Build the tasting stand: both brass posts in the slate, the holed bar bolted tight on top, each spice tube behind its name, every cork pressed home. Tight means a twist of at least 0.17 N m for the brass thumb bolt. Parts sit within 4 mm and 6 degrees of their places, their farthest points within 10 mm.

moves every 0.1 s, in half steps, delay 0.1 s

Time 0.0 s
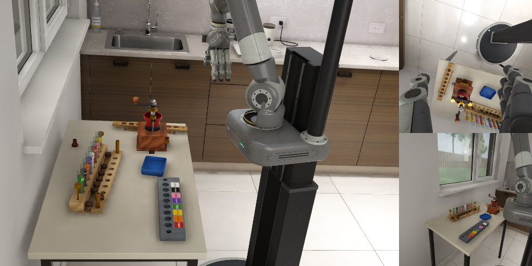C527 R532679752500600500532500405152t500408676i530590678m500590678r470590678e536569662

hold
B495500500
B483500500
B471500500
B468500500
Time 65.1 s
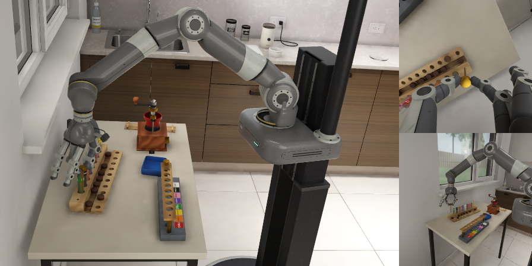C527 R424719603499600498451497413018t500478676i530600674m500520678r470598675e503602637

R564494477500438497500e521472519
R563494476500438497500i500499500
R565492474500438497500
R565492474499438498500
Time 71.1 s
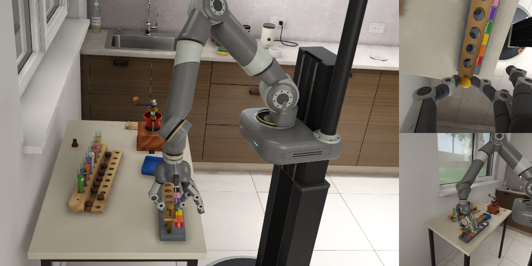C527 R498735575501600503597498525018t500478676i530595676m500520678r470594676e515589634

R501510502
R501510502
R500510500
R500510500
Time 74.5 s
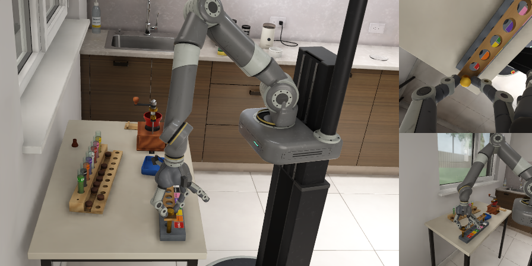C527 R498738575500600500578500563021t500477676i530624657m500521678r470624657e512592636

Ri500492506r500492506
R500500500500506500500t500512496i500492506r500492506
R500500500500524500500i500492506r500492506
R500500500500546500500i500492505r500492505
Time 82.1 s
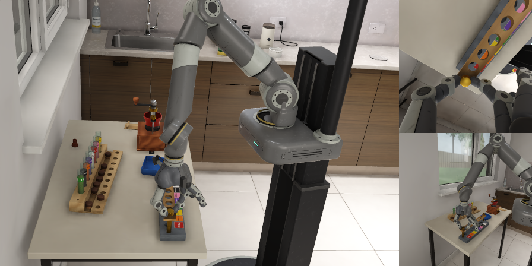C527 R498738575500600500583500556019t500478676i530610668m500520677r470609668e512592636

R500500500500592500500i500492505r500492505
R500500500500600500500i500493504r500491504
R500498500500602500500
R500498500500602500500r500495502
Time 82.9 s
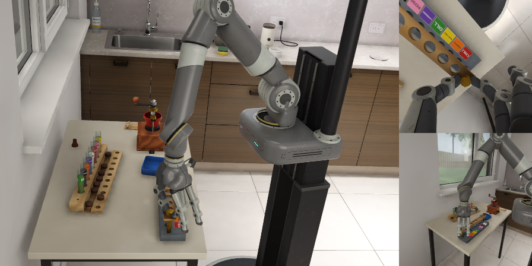C527 R498738575501600500566500425019t500478675i530599675m500520678r470595676e519586625

R498498501501602502500
R498498501500602500500
R498500501500602500500
R498498501500600500500
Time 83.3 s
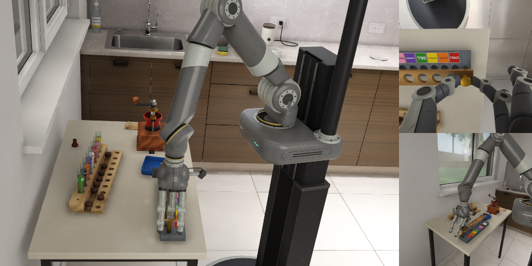C527 R498738575500600500494500400019t500478675i530598675m500520678r470595676e524584619

R498498501500600500500
R498500501500602500500
R497498503500602500500
R498498504500602500500
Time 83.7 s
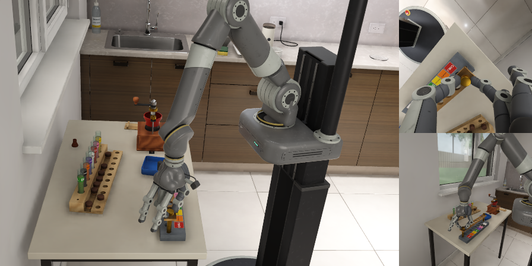C527 R498738575500600500425500433019t500478675i530598675m500520678r470595676e529583612

R500498503500600500500
R500498503502600499500
R500498503502602499500
R500498503500602500500
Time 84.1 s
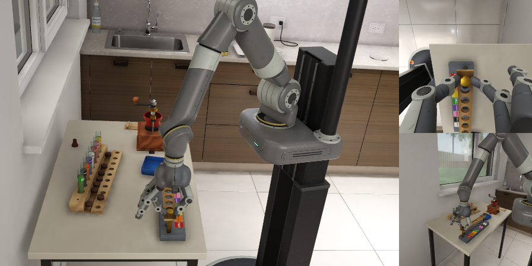C527 R498738575500600500400500505019t500478676i530598675m500520678r470595676e534582606

R501498504500600500500
R501498504500602500500
R501498502500602500500
R501498502500600500500
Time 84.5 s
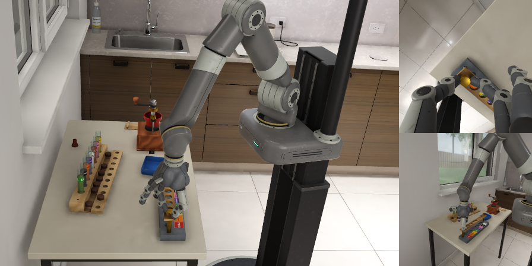C527 R498738575500600499433501575019t500477676i530598675m500519678r470595676e540583599

R501498502502596499500
R501498502502578499500
R501498502500554500500t500508498i500499500m500488496e514502488
Rt500502499i500499500m500496499
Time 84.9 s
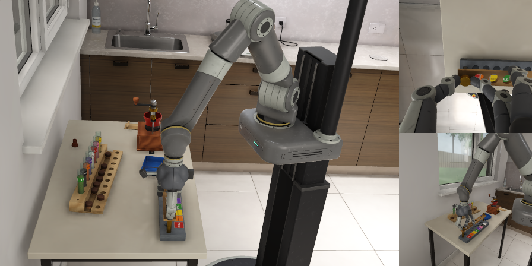C527 R498738575500600500498500600019t500478676i530598675m500520678r470595676e545584593

R501498502500502500500t500499500i500501500m500501500
R500496500t500498500i500501500m500502500
R502494499500492500500t500497500m500503500
R500496500500474500500m500503500
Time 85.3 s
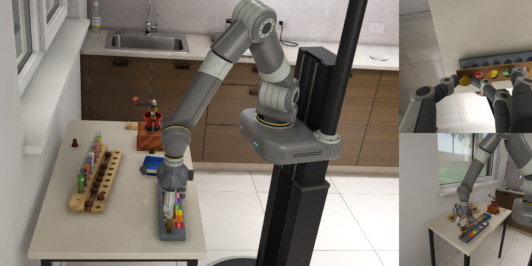C527 R498738575500600500508500600023t500475676i530599675m500521678r470595676e546584593

R501498502500452500500
R500500500500424500500i500511494m500502500r500512494
R500500500500404500500i500518488r500517491
R498500501500396500500t500499500i500517488m500501500r500517490
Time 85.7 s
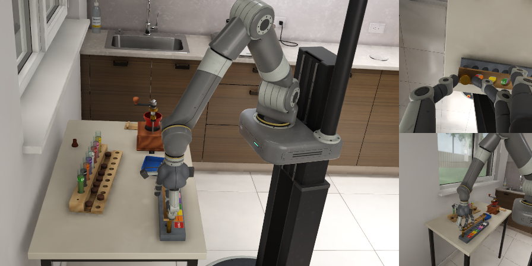C527 R498737575500600500472500596028t500473676i530602674m500524678r470597675e544583596

R498500501500396500500i500513490m500501500r500515490
R500500500500398500500i500510492r500512491
R500498500500398500500r500510492
R500500500500398500500
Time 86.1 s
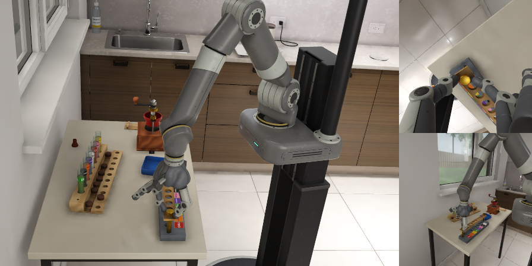C527 R498737575500600500407500537030t500472676i530622659m500525678r470620661e537582604

R501500502500398500500i500502498
R501500502500398500500r500502499
R500500500502398499500
R500500500502396499500
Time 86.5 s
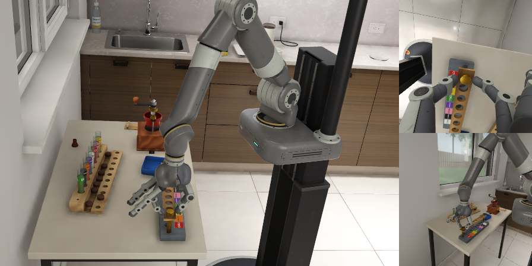C527 R498737575499600500405499469030t500472676i530624657m500525678r470624657e534582609

R500500500499396498500
R501500502499398498500
R498500501500398500500
R500500500500398500500
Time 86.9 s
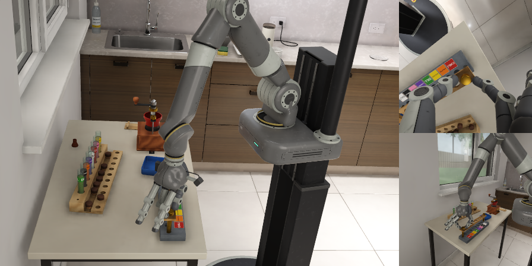C527 R498737575500600500457500410030t500472676i530625657m500525678r470625657e528583615

R500500500500398500500
R500500500500398500500
R500500500500398500500
R500500500500398500500
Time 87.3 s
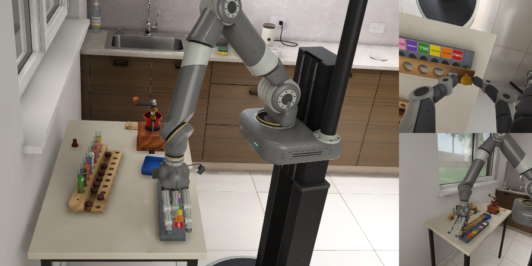C527 R498737575500600500534500406030t500472676i530625657m500525678r470625657e523584622

R501500502500398500500
R498500501500396500500
R498500501500396500500
R500500500500398500500
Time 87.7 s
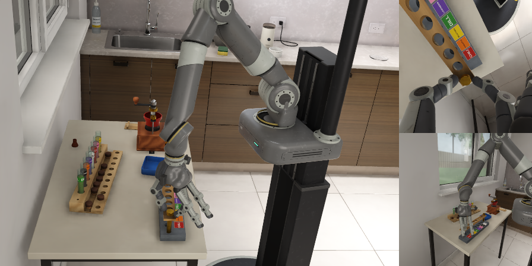C527 R498737575500600500591500459030t500472676i530625657m500525678r470625657e518587628

R500500500500400500500
R500500500500406500500
R500502500500418500500t500506500m500495500
R500504500500440500500
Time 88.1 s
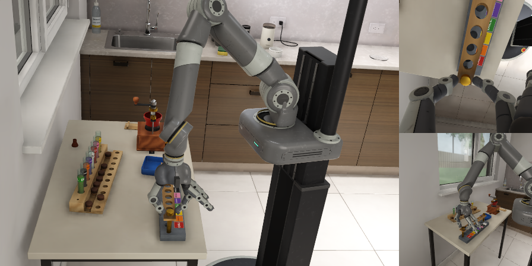C527 R498737575500600500594500534030t500472676i530625657m500525678r470625657e514590634

R502504499500460500500t500506500m500495500
R500502500500480500500t500501500m500494500
Rt500504498i500499501m500495498r500499501
Rt500508496i500493506m500488495r500496504
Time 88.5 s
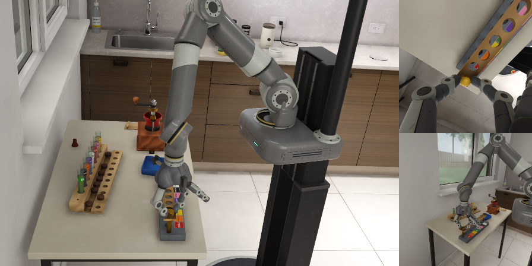C527 R498738575500600500577500563021t500477677i530625657m500521679r470625657e512592636

Rt500513495m500483493r500492506
Ri500492506r500492507
Ri500492506r500492506
R500500500500506500500i500492506m500483493r500492506
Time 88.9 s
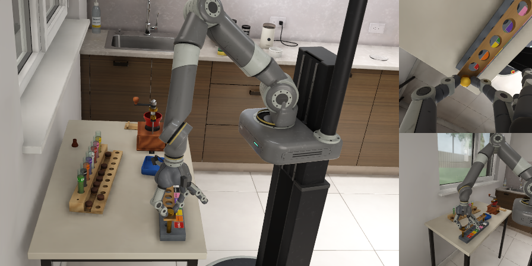C527 R498738575500600500578500563019t500478676i530618663m500520678r470618663e512592636

R500500500500524500500i500492505r500492506e500498497
R500500500500548500500i500492505
R500500500500574500500i500492505
R502500499501592502500i500492505
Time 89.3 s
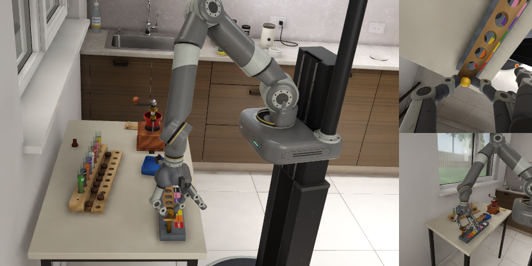C527 R498738575500600500588500547019t500478675i530607670m500520678r470608671e512591635

R500500500501600502500i500492504
R500500500500602500500
R500500500500602500500i500496502r500499500
R500498500500602500500i500497501
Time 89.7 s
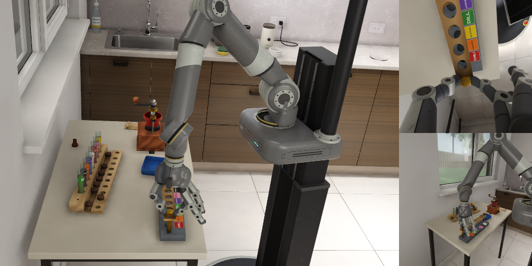C527 R498738575500600500597500475019t500478675i530598675m500520678r470608670e516588629

R499498498500600500500
R498500501500600500500r500495503
R498498501500602500500r500493504
R497498500501602502500
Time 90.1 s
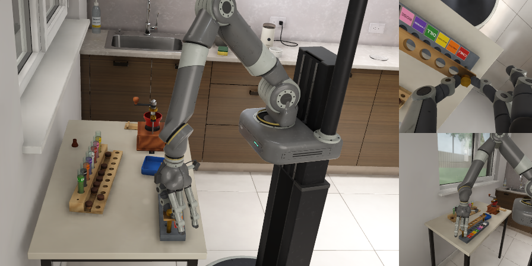C527 R498738575501600500551500414019t500478675i530595676m500520678r470606671e521585623

R497500500501602502500
R498498501500600500500
R498498501500600500500r500498501
R498500501500602500500
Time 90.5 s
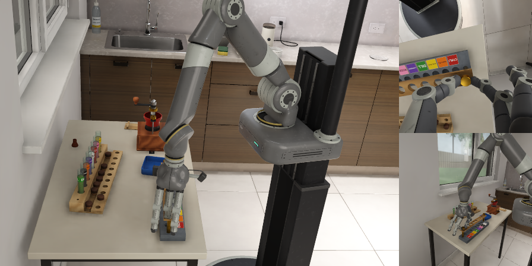C527 R498738575500600500475500403019t500478675i530595676m500520678r470600674e526584617

R497498503500602500500
R497498503500602500500
R497498503500602500500
R500498503501600502500e522498476
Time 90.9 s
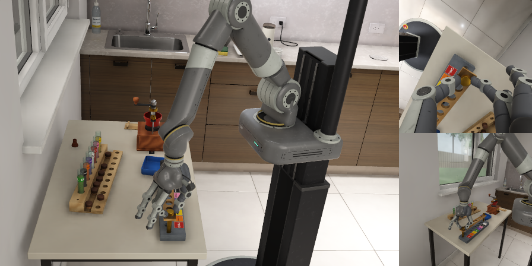C527 R498738575501600500414500450019t500478676i530595676m500520678r470599675e531583610

R500498503501600502500
R498498504500602500500
R500498503500602500500
R500498503500600500500
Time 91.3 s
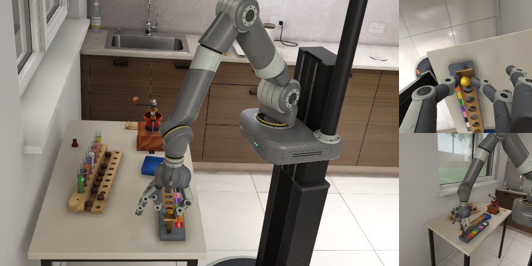C527 R498738575500600500403500525019t500478676i530595676m500520678r470599675e536582605

R501498504500600500500
R501498504500602500500
R500498503500602500500
R501498502500596500500
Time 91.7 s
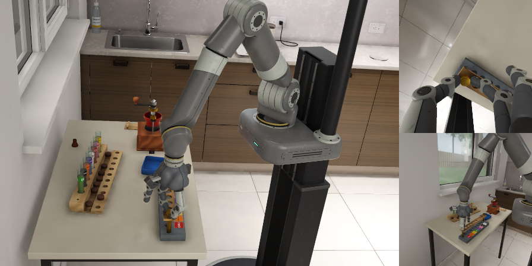C527 R498738575500600500449500586019t500478676i530595676m500520678r470599675e541583598

R501498502500576500500
R501498502500552500500t500508498m500488496r500499500
R501498502500524500500t500502499m500496499
R501498502500502500500t500499500m500501500r500501500
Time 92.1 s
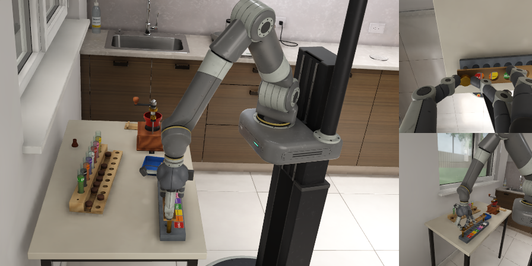C527 R498738575500600500506500600019t500478676i530595676m500520678r470598675e546584593

R501496502t500498500m500502500r500501500
R501494502500492500500t500497500m500503500
R500496500500476500500m500503500
R500498500500452500500
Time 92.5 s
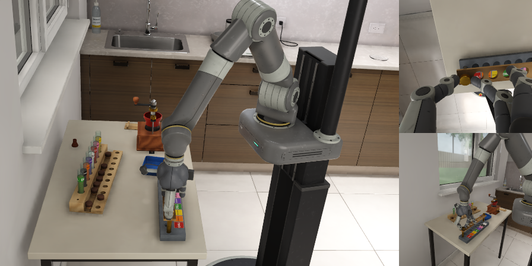C527 R498737575500600500506500600024t500475676i530595676m500522678r470599675e546583593

R500500500500424500500t500498500i500511494r500509494
R501500502500404500500i500520489m500501500r500514491
R500500500500398500500i500520488m500501500r500516490
R500500500500398500500i500517488r500515489
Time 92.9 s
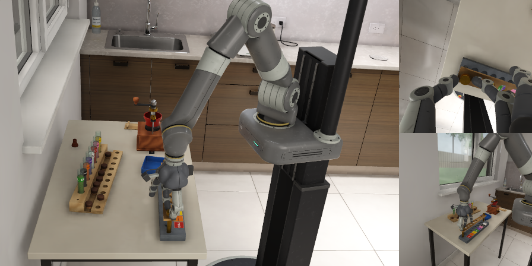C527 R498737575500600500453500588029t500473676i530605671m500525678r470606670e542582598

R500500500500396500500i500511492r500511491
R500498500500396500500i500507494r500507494
R500498500500398500500i500503497r500505496
R500500500502398499500i500502498
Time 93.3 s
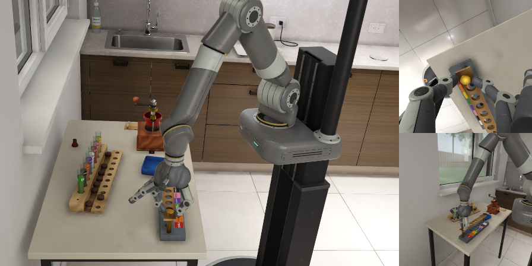C527 R498737575500600500404500527030t500472676i530623659m500525678r470622659e537582604

R500502500502398499500
R498500501500398500500
R500500503500398500500
R501500502500398500500
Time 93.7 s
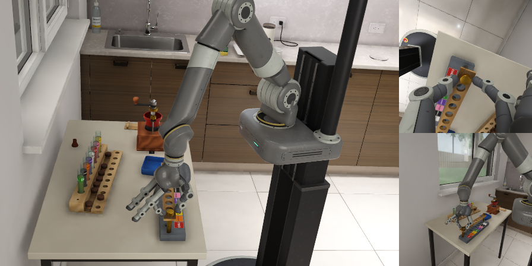C527 R498737575500600500413500450030t500472676i530625657m500525678r470625657e532582610

R500500500500398500500
R500500500500398500500
R500500500502398499500
R500500500502396499500
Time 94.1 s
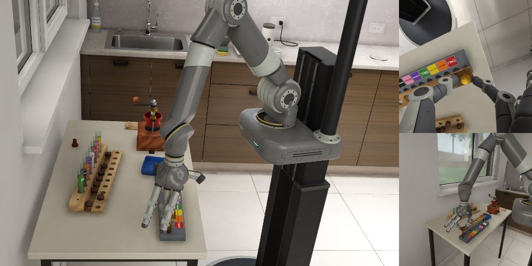C527 R498737575500600500475500403030t500472676i530625657m500525678r470625657e527583617

R500500500500396500500
R500500500499398498500
R501500502500398500500e473512536
R498500501500398500500
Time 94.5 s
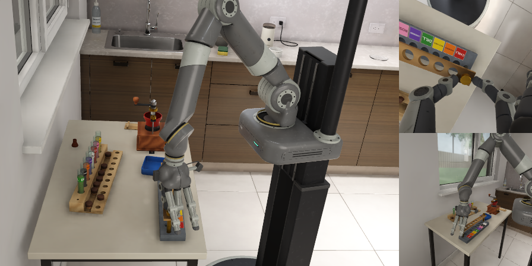C527 R498737575500600500552500415030t500472676i530625657m500525678r470625657e521585623

R500500500500398500500
R500500500500398500500
R501500502500396500500
R500500500500398500500
